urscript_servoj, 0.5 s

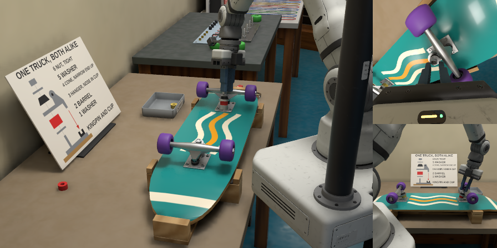R joints -1 35 102 12 54 -25, 556 51 965, -19 17 -97, 30 -93 -22, 18. Torso joints 553. Base. Camera -651 718 1489, 83 -36 -43, -41 -91 -3
servoj([-0.0245, 0.6144, 1.7858, 0.2154, 0.9448, -0.4430])
rq_move(213)
set_torso([0.553])
set_base([0.000, 0.000, 0.0000])

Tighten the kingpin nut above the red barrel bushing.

servoj([-0.0292, 0.6263, 1.7887, 0.2170, 0.9276, -0.4715])
rq_move(232)
